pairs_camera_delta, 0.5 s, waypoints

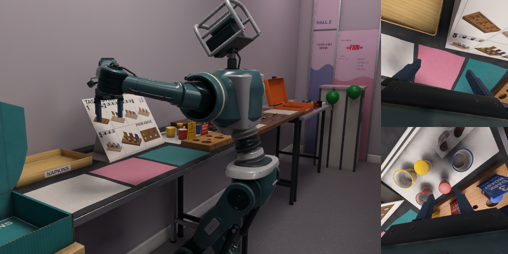R 12 -62 1876, 0 98 19, 87 -9 48, 49. L -333 -43 1365, 0 98 19, 52 -16 84, 110. Base. Camera 1263, 0 -98 -19

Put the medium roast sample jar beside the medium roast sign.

R: position x=+0 y=+56 z=+11 rotation rx=+0.0 ry=+0.0 rz=+0.2 | L: position x=+0 y=+0 z=+0 | base forward=+0 left=+0 turn_left=+0.0
